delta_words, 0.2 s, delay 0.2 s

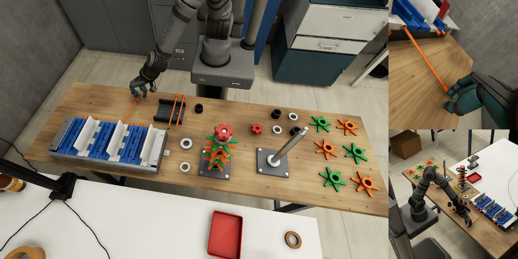R -235 637 549, 0 100 0, -99 0 16, 14, tips 13 26 105, 18 52 105, 3 53 105. Base. Camera 652, 0 86 51, 100 0 0

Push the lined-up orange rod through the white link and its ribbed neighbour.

R left 4 near 7 tipaway 0 close 1t500500500i500500500m500501499 B500500500
